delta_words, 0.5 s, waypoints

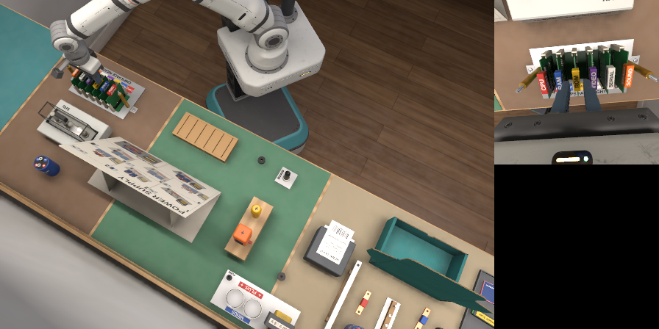R -521 1133 680, -1 100 0, -87 0 49, 21. Base. Camera 2080, 0 95 31, 100 0 0

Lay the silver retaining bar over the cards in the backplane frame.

R right 1 up 183 tipaway 0 B500500500
